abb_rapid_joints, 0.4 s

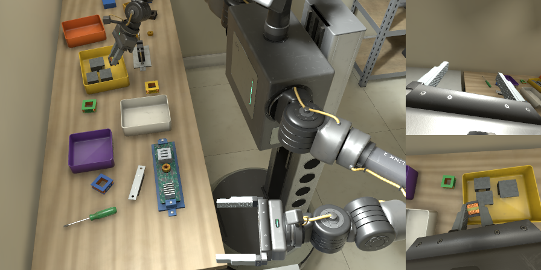R joints 96 75 -91 129 -66 -20 -50, 503 -399 115, 58 11 -81, 18 -98 0, 25. L joints 92 135 -83 143 -9 8 -86, 333 477 328, 96 -28 -7, -28 -96 -1, 110. Torso joints 640. Base. Camera 453 827 1049, -15 -63 -76, -97 24 -1
T_ROB_R: MoveAbsJ [96.2,74.8,-91.1,129.3,-66.0,-20.1,-50.0], vmax, fine, tool0;
T_ROB_R: g_MoveTo 24.9;
T_ROB_L: MoveAbsJ [92.2,134.9,-83.4,143.4,-9.4,8.3,-85.6], vmax, fine, tool0;
T_ROB_L: g_MoveTo 110.0;
Set_torso [640.3];
Set_base [0.0,0.0,0.0];

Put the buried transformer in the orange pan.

T_ROB_R: MoveAbsJ [94.2,84.8,-89.1,121.7,-66.8,-20.9,-51.3], vmax, fine, tool0;
T_ROB_R: g_MoveTo 0.0;
T_ROB_L: MoveAbsJ [92.3,134.9,-83.5,143.4,-9.4,8.3,-85.7], vmax, fine, tool0;
Set_base [0.1,0.0,0.0];
